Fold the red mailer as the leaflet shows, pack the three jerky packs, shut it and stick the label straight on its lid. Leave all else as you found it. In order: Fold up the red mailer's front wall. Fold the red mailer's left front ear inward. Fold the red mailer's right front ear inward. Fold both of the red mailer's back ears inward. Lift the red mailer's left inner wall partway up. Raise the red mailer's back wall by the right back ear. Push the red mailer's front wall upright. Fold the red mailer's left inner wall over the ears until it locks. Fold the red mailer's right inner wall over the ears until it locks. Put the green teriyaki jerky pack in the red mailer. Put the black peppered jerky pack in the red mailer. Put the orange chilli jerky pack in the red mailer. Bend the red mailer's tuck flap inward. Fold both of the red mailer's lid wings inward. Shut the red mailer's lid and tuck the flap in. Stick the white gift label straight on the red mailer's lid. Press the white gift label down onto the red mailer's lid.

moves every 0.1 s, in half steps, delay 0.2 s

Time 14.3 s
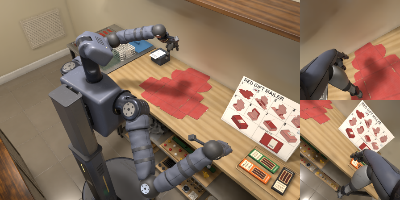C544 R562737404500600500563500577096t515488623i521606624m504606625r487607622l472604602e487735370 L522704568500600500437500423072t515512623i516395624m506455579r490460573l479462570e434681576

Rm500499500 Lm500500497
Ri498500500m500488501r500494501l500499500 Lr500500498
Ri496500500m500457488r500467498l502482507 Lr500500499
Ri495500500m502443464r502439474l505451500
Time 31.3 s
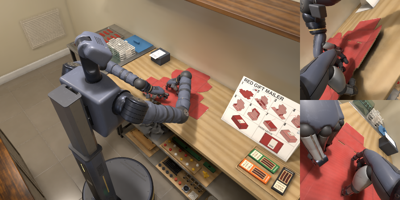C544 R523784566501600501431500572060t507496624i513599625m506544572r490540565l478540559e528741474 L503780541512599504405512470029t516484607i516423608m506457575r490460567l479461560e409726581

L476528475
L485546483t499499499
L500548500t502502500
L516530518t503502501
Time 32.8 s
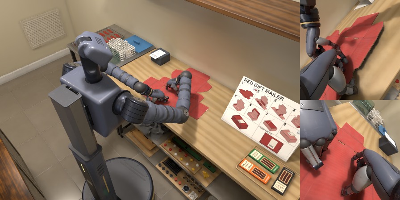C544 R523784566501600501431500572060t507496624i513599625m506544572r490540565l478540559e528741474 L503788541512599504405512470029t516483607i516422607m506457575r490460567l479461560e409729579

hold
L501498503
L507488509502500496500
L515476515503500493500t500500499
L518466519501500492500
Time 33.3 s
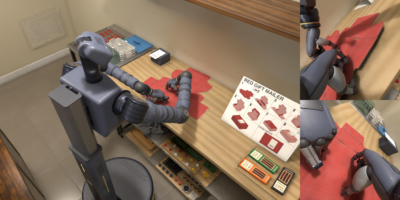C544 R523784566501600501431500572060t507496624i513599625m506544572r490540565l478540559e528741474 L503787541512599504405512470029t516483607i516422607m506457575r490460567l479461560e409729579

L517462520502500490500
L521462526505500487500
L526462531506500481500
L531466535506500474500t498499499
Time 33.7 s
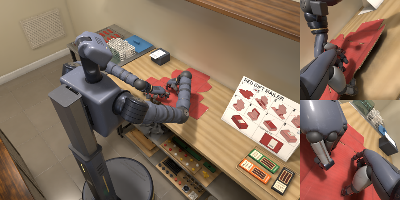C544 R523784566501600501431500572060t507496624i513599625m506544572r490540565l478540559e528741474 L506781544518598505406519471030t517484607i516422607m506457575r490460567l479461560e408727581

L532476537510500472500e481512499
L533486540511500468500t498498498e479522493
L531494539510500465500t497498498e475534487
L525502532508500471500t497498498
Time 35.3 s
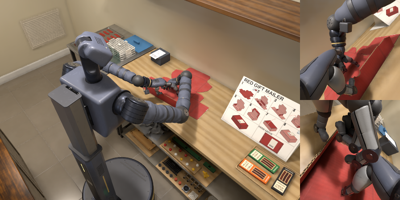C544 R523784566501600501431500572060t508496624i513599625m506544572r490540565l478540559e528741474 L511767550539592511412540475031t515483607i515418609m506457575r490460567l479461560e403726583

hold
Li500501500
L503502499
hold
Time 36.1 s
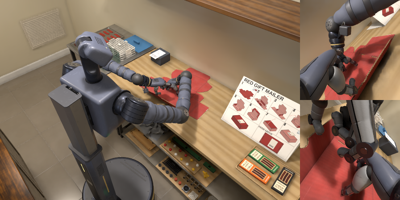C544 R523784566501600501431500572060t508496624i513598625m506544572r490540565l478540559e528741474 L509766549535593509410536477029t516484607i516423608m506457575r490460567l479461560e403723584

R515466489499498502500t506542498i504456497m500500497 L423494513497516516500e436440523
R499480452500494500500t504540492i504461491m500500497r500500497l501500498 L409498516496498514500
R484504419500492500500t503527491i503477489m500500497r500500497l500500498 L400502521497486512500
R477512410500492500500t500470499i498528494m500500505r500500504l500499503 L397506522498480510500
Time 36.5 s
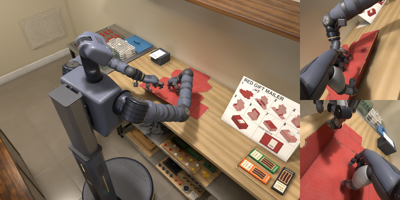C544 R525780566500600500430500572020t515522625i516569626m506544571r490540563l479540557e530739474 L494764551525597502403525493029t516484607i516423608m506457575r490460567l479461560e390710590

R478522423t500472494i498526488 L401512523498480510500
R478538449499496502500t499480486i498518489 L406522523498480510500e415492486
R483542473t500498486i500506493 L427546515499482508500e439506485
R492534488t499500492i500500498 L460578503500488504500
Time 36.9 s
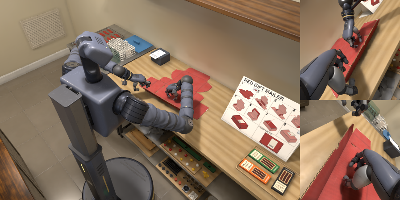C544 R521782548501600500427500568024t516519621i516573615m506544573r490540565l479539559e532745457 L471765556517598503404517480029t516484607i516423608m506457575r490460567l479461560e370708589

R502522496t500502498i500499500 L487576495499494502500
Rt500504501i501493499m500500498r500500499l500501499 L498540495
Rt501510499i502488497m500500497r500500497l500500498
R499514502t501513497i502488496m500500497l501500497
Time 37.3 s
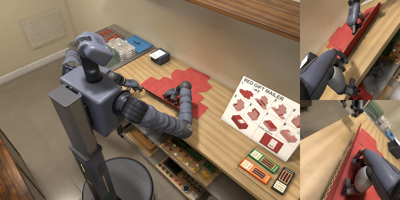C544 R519788545500600501426500567028t516517607i516576607m506544575r490540566l479539559e531747453 L461779557513599504405514471029t516484607i516423608m506457575r490460567l479461560e362714586

Rt500499500i499506501m500500502r500500501l500500501
Ri498510503
Rt500492502
Ri499504502
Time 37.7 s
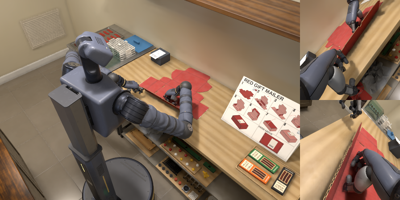C544 R520788545501600500426500568016t516524605i518567605m506544572r491540564l479539557e531747453 L461780557513599504405514471029t516484607i516423608m506457575r490460567l479461560e362714586

R503512497t500494501i499504502
R502502501500500500500t501494501
Ri499504502
Rt501496501
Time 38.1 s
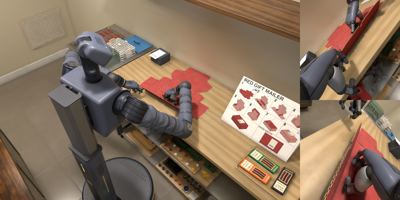C544 R519788545500600501426500567023t516520606i517574607m506544575r490540566l479539559e531748454 L460780557513599504405514471029t516484607i516423608m506457575r490460567l479461560e362714586

Rt501497500
Rt501498500
hold
R503510497t501499500
R505518493497502501500 L502500501
R505520493t501500499
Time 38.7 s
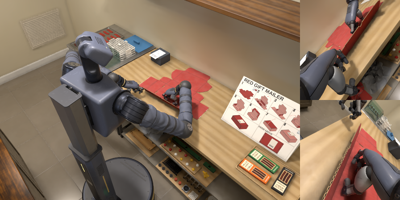C544 R519788545500600501426500567029t517516607i516576608m506544575r490540566l479539559e531747454 L461780557513599504405514471029t516484607i516423608m506457575r490460567l479461560e362714586

hold
R504520495i500500501
Rt502500500
Ri500498502 L504500502
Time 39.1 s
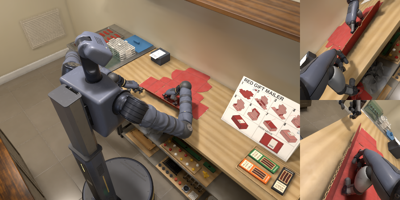C544 R519788545500600501426500568028t517517606i516578607m506544575r490540566l479539559e531747453 L461780557513599504405514471029t516484607i516423608m506457575r490460567l479461560e362714586

L523500523
Ri500497502 L547500553
L551498559500496500500
Ri500497502 L538492549500492500500
L535490536500486500500
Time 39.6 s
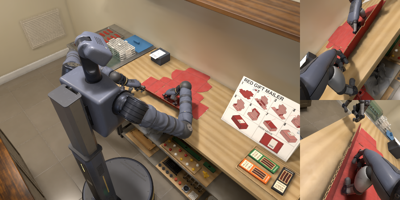C544 R519788545500600501426499568028t517518606i516578607m506544575r490540566l479539559e531748453 L465780562513599504405514471029t516484607i516423608m506457575r490460567l479461560e365713587

Ri500496502 L541490526500480500500e544500508
Rt501500500 L553492507500474500500e565514506
L561492489502468501500t501499500e581530499
L561496474502464501500e591540491
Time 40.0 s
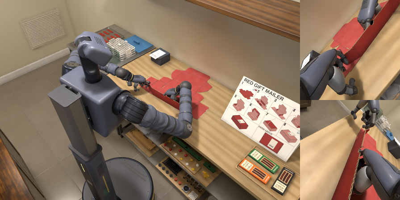C544 R519788545500600501426499568027t518518606i516577607m506544575r490540566l479539559e531748453 L473778570513599505409514461029t516484607i516424608m506457575r490460567l479461560e373713588

Ri500496501 L556498465500464500500t500499500i500501500e593538485
L544502469500472500500t501494500i501505500e576528484
L530500480500482500500
L521500487499490502500t500496500i500504500
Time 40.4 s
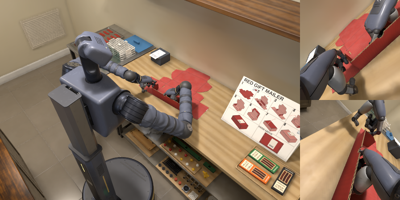C544 R519788545499600501427499568027t518518606i516576608m506544575r490540566l479539559e531748453 L486776566511599508422514439027t516483607i516424608m506457575r490460567l479461560e391720587

Rt501500500 L518502488499492502500t500497500i500503500
L517502492502494501500t500492500i501511500
L513502495t501494500
L509502495500500500500t501497498i501504498m500500498r500500499l500500499
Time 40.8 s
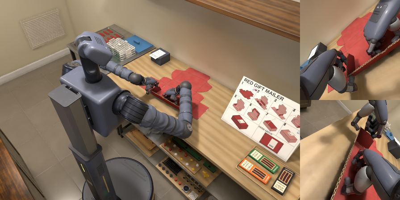C544 R519788545500600501427499568026t518518606i516575607m506544575r490540566l479539559e531748453 L491776563510599509429514431019t517477607i517430608m506457575r490460567l479461560e400723585

Rt501500500 L508502497t502490495i502507494m500500497r500500497l500500497
Ri500498502 L510500498t501491496m500500497l501500497
L510500496t500495498i500503498m500500497r500500497l501499497
L509500495i499499501m500500497r500500497l501499497
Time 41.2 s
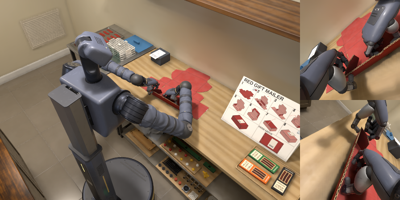C544 R519788545500600501427499568026t518518606i516575607m506544575r490540566l479539559e531748453 L492776562510599510430514430010t517472606i518437606m506457573r490460565l479461559e402724584

R505518493t500498501i500500502 L508500497t501498501i500500501l500500498
R513490495t499498501i499501502 L508498501500504500500t501499501i500501500m500501500r499500500l500501500
R524450495 L507496503500508500500t500501501i500501499m500500502r500500502l500500502
R527414492503508503500t499499500i500502500 L504492506500510500500t499502499i500499499l500500502
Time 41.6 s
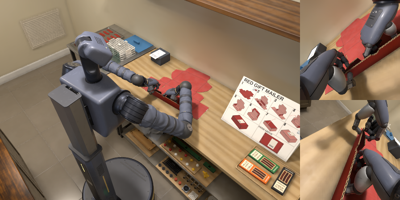C544 R519788545499600501427499568026t518518606i516575607m506544575r490540566l479539559e531748453 L494776561510599510429514431005t517468605i518439605m506457569r490460561l479460555e404724583

R527404477507520505500t499500500i500501499 L502490505500512500500t500500499i501502499
R523420460507528505500t499500500 L502482505499520502500i501501499
R519440449506530507500 L502472505498530504500t500502499i500499499
R512464446505532504500i500501499 L505466504498534504500t498512501i497486501m500500501r500500501l500500501e481454520
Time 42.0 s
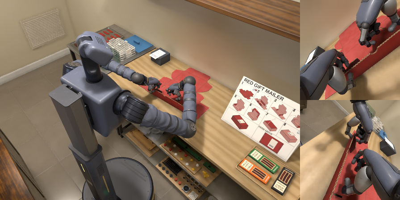C544 R525773542498600502432497573029t517517607i516577609m506544575r490540566l479539559e536743450 L495775562511599509424514436006t517469605i519439605m506457571r490460563l479461557e402722585

R505486448504534502500 L505468504498536504500t497515502i496481502m500500502r500500502l500500502
R500498448504536502500 L506476500498536504500t497515502i497481502m500500502
R497504445504536502500 L509488499498536504500t497510499m500500502
R498506443502534501500 L512496497498536504500t500505499i499499501l500500501
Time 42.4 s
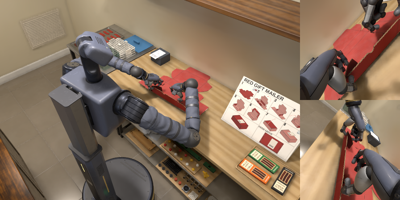C544 R527764531497600507452492587029t516517607i516578607m506544575r490540566l479539559e537742433 L496768562510599506411511456023t516479606i517427606m506457572r491460564l479461558e398714588

R498506443502534501500 L512500497498536504500t502498499i501504501r500500501
R497506445502534501500 L513502495500536504500i500505501
R497504445502534501500 L513500495501536503500t501497499i500503500
R498504443502536501500 L514502493501536503500e516472503
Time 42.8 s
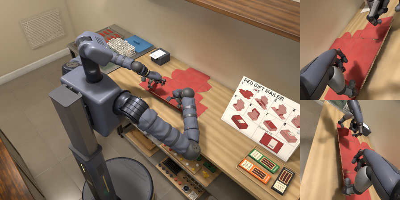C544 R527765519498599511477489597029t516517607i516578607m506544575r490540566l479539559e534740414 L498767562508600502402508483033t515486607i516419607m506457574r490460566l478461559e397708590

R496506442504536502500 L514502493498536504500
R497514446502532501500 L516502494498536504500
R496524453502530501500 L515502495501536503500
R495550465500522500500 L515502495501536503500
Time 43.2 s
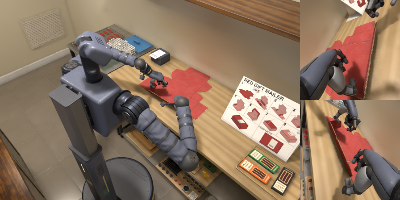C544 R526766506500599513504487599029t516517607i516578607m506544575r490540566l479539559e529735397 L501767560506600501401505510029t516483607i516422607m506457574r490460566l478461559e401703590

R493580480500514500500 L513504495501536503500
R495568491 L513506495501536503500
R496530498 L510506496500536504500
R500506500 L510506496500536504500e529516488
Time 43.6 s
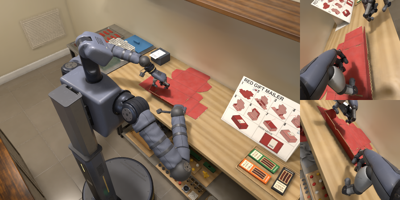C544 R526776499502599514521486597029t516517607i516578607m506544575r490540566l479539559e519737388 L504767559504600500407503537029t516483607i516422607m506457574r490460566l478461559e406701589

L510508496501536503500t500499500i500502500e531514487
L510526491501530503500t500497500i500503500
L509552489499520502500t500499500i500501500
L504574491i500501500
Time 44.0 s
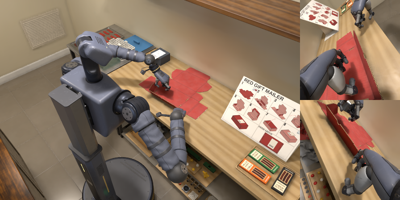C544 R525780498503599514522486597029t516517607i516578607m506544575r490540566l479539559e517739388 L507769558501600500420501560028t516483607i516423607m506457574r490460566l478461559e412705587

L498586495
L495572496e505534487
L497544497
L500518500
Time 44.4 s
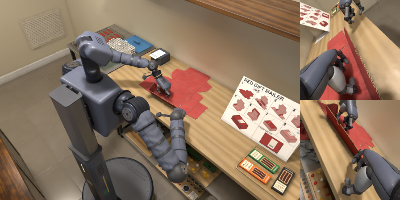C544 R525780498502599514521486597029t516517607i516578607m506544575r490540566l479539559e517739388 L508784556500600499426500567026t516482607i516425607m506457574r490460566l478461559e416715583

L498514499502502501500i500499501
Lt501500500
hold
hold
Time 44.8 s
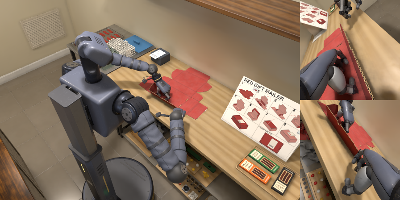C544 R525780498503599514521486597029t516517607i516578607m506544575r490540566l479539559e517739388 L508788556500600500426500567026t516482606i516425607m506457574r490460566l478461559e417716582

hold
hold
R503500503 Li499499502
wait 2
R521498537500504500500 Li499498502
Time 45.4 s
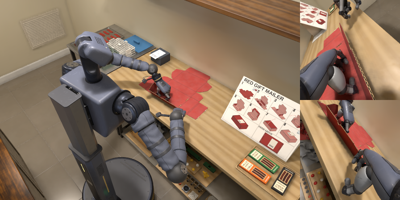C544 R525780498503599514521486597029t516517607i516578607m506544575r490540566l479539559e517739388 L508788556500600500426500568026t516482606i516425607m506457574r490460566l478461559e417716582

R538496568500506500500
R543494562500506500500
R538492538500510500500
R529492534500516500500 Li499497503
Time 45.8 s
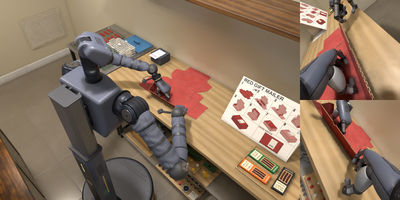C544 R529780506503599514524486596029t516517607i516577607m506544575r490540566l479539559e519744396 L508788556500600500426500568026t516482606i516425607m506457574r490460566l478461559e417717582

R518492545500522500500
R500492556498528499500 Lt501500501
R481494559498534499500t500501500i500500501
R468496556500536500500i500499501 Li499496503
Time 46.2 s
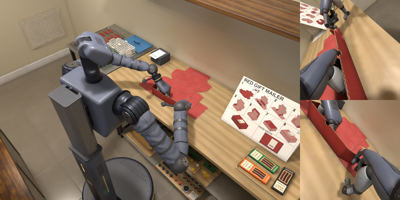C544 R535778514504599514534486593029t516517607i516577607m506544575r490540566l479539559e520751407 L508788556500600500426500568025t516482606i516426607m506457574r490460566l478461559e417717582

R462498549500534500500t500505499i500496500 Lt500500501
R472498536500526500500t501506500i501495500 Li499496503
R484500523500516500500i501496500
R488502519500510500500t500502500 Li499495503
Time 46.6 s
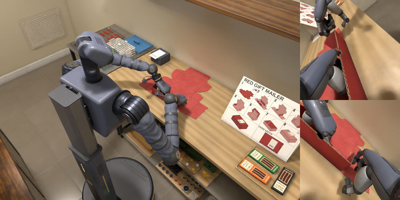C544 R529777526507599512557486581026t516518607i516575608m506544575r490540566l479539559e511763426 L508788556501600500426500568025t516481606i516426607m506457574r490460566l478461559e417717582

R489502517500506500500t499498499i500498499m500500499
R493500512498504499500t500506498i501491497m500500497r500500498l500500499
R496500509t502515495i503484493r500500497l501500497 Lt500501501
R497502507500500500500t502511497i502490496m500500497
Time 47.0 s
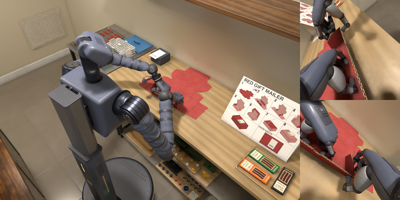C544 R526776530509599511564486575020t516522606i517571608m506544574r490540566l479539559e507766433 L508788556501600500426500568025t516481607i516425607m506457574r490460566l478461559e417717582

R497502507t501507498i500496499m500500497r500500497l501501497
R497500507t501505499i500498501m500500497r500500497 Li498494503
R497500507t501506498i501496499m500500497l500500498
R496502509t501508497i501494497m500500497r500500497l500500498
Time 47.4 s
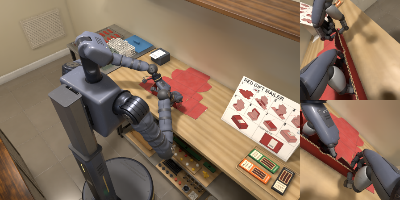C544 R525776532509599511565486575005t517532604i519559603m507544570r491540562l479539556e506766435 L508788556501600500426500568025t516481607i516425607m506457574r490460566l478461559e417717582

Rt501509496i501493496m500500497l500500498
R500502506t501506497i500496498m500500497r499501497l500501498
Rt503512495i502489498m500500497l500501498 Li498493503
Rt502510497i501491499
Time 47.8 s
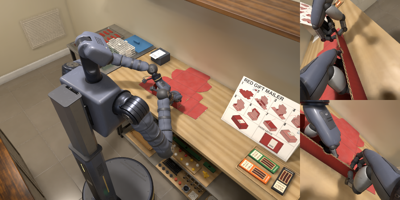C544 R524776533509599511565486575000t517536603i519556603m507544566r491540559l479540553e506766436 L508788556501600500426500568025t516481607i516425607m506457574r490460566l478461559e417717582

Rt502507498i501493500m500501498r500501499l500501499
R499504502t501505498i500496499m500501499
R501502503499494502500t500502499i500499499m500500501 Lt500502500
R502498505500490500500t500499499i500501499r500499501l500499501 Li498492504
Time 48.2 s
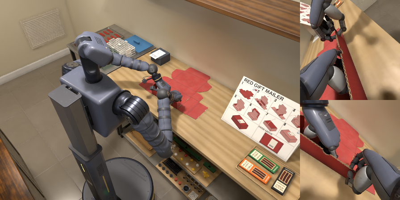C544 R524776533509599511565485574000t517536605i519555606m507544563r490541557l478541552e506766437 L508788556501600500426500568025t516481607i516425607m506457574r490460566l478461559e417717582

R506494507498488499500t500498499i500503499
R507490505500486500500t500501499i500500499 Lt501502501
R508478506499478502500t500500499i500500499
R509468504497468503500t500496500i499505500m500499501
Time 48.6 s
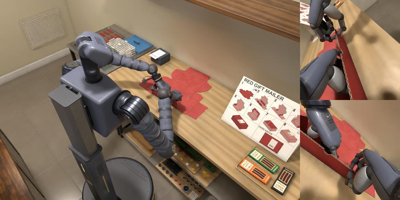C544 R524775534508599511561486578001t517534605i519557605m507544564r490541557l478541552e508765436 L508788556501600500426501568026t516482606i516425607m506457574r490460566l478461559e417717582

R511466505495462502500t499485500i498517501m500499505r500500502l500500503
R516468504497462501500t498482501i498519502m500500506r500501505 L499508502t499504501i498490503
R527476503501464498500t499488502i498513501m500500506r500500505 L497472512501502503500i498489503
R542484505504464495500t500495501i499505501m500500505r500500502l500500502 L498428525502504501500
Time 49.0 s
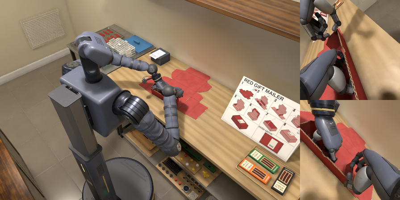C544 R526769534505599511542488590011t517528605i518564606m507543566r490540558l478541553e516761436 L508788556501600500426501568026t516482607i516425608m506457574r490460566l478461559e417717582

R550488504505464493500r500500502 L498398530t500500499i500501499
R553492503508464492500m500500502r500500502l500500502 L495400537500500500500t500498499i501507497e483446519
R554494505509464493500 L496432561501492492500i501507497e471462518
R555498508508464492500r500500502 L499466589504482484500t500499500
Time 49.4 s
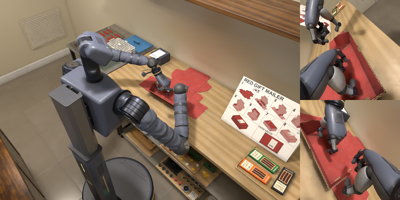C544 R534765536505599514515486598029t516516607i516577607m507543573r490541562l478541556e526754433 L507775560500600500428500569034t516485607i515415610m506457574r490460566l478461559e415710585

R555500513508464490500r500500502l501499502 L499488606506480481500
R557506520508466490500 L500498608506480481500
R568516535509468489500 L503508606505480478500
R579526549507468488500 L509518602505480478500e486530496
